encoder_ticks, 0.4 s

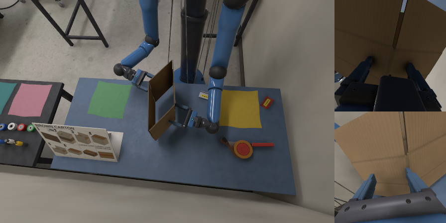R joints 16 -1 106 82 -103 108, 433 -90 209, 8 98 -18, 99 -10 -8, 78. L joints 10 25 61 90 -103 87, 563 84 198, -4 -100 2, 100 -4 -2, 94. Torso joints 702. Base. Camera 846 198 1067, -31 -17 -94, -33 94 -6
2225,2038,3256,2987,874,3278,78,2167,2331,2747,3075,877,3043,94,702,0,0,2048

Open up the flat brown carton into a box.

2221,2041,3252,2986,873,3277,79,2163,2329,2751,3076,880,3045,94,702,-1,12,2037
